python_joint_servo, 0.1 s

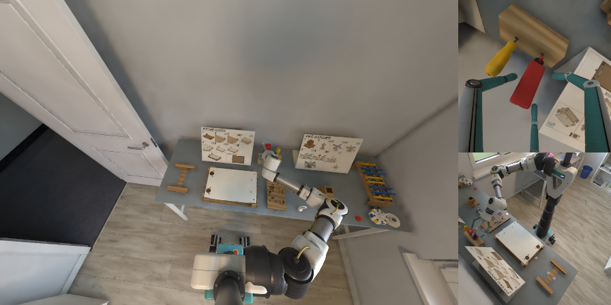R joints 60 50 -80 107 20 -62 -15, 743 -238 1029, 76 -4 -65, 6 100 0, 88, tips 0 -51 199, 44 25 200, -44 25 200. Torso joints 470. Base. Camera 50 -5 1984, 57 4 -82, 6 -100 0
arm.servo_j([1.048, 0.873, -1.395, 1.859, 0.343, -1.088, -0.265])
arm.gripper.move(0.088)
arm.move_thumb(0.000, -0.051, 0.199)
arm.move_index(0.044, 0.025, 0.200)
arm.move_middle(-0.044, 0.025, 0.200)
torso.move(0.470)
base.move(0.000, 0.000, 0.000)

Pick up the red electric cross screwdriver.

arm.servo_j([1.052, 0.854, -1.406, 1.814, 0.339, -1.060, -0.265])
arm.move_index(0.044, 0.026, 0.199)
